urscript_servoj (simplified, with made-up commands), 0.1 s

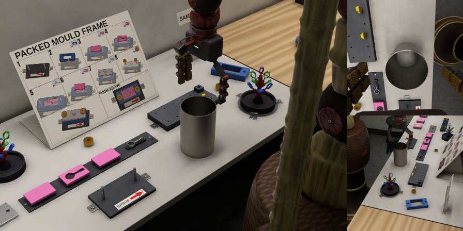R joints -5 4 32 107 -1 35 83, 495 42 988, 1 -1 -100, -97 -23 -1, 132. Torso joints 269. Camera -471 653 1739, 71 -38 -59, -48 -88 -1
servoj([-0.0933, 0.0756, 0.5660, 1.8719, -0.0181, 0.6176, 1.4511])
rq_move(1)
set_torso([0.269])

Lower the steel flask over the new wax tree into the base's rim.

servoj([-0.1208, 0.0813, 0.5749, 1.8754, -0.0033, 0.6004, 1.4660])
